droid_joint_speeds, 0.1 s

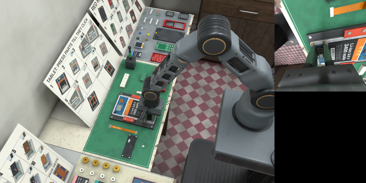R joints -9 39 115 0 26 -82, 458 64 31, 0 0 -100, 100 1 0, 21. Torso joints 522. Base. Camera 294 742 1121, 19 -57 -80, -96 -29 -1

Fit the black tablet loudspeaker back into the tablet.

[0.00, 0.03, -0.01, 0.00, -0.02, 0.00, 0.62, -0.001, 0.000, 0.000, 0.00]
